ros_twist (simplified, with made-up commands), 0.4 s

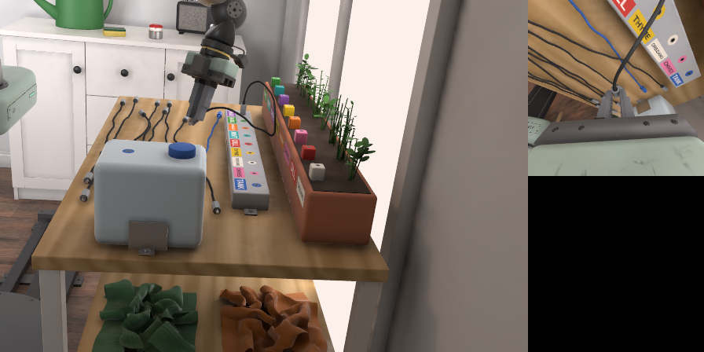R 533 -95 124, -25 -31 -92, 76 -65 2, 13. Base. Camera 540 -1276 470, 12 92 -37, 99 -9 10

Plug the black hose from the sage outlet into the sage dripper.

twist: {linear: {x: 0.053, y: 0.176, z: 0.082}, angular: {x: 0.33, y: -0.57, z: -0.33}}
gripper: {position: 0.000}
cmd_vel: {linear: {x: 0.000, y: 0.000}, angular: {z: 0.000}}
